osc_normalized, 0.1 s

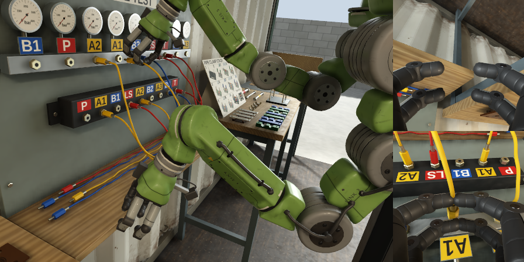R 654 93 352, 52 15 -84, -8 99 13, 0, tips 19 -11 131, 18 2 130, -18 5 133, -18 -5 133. L 464 346 61, 40 24 -88, -52 86 0, 32, tips 18 24 131, 18 -24 131, -18 -24 131, -18 24 131. Base. Camera 176 708 452, 37 -86 -36, -90 -43 10

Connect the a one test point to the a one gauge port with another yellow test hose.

[0.021, -0.001, -0.004, 0.000, 0.000, 0.000, 1.00, 0.000, 0.000, 0.000, 0.000, 0.000, 0.000, 0.000, 0.000, 0.000, 0.000, 0.000, 0.000, 0.000, 0.000, 0.000, 0.000, 0.000, 0.000, 0.50, 0.000, 0.000, 0.000, 0.000, 0.000, 0.000, 0.000, 0.000, 0.000, 0.000, 0.000, 0.000, 0.000, 0.000, 0.000]
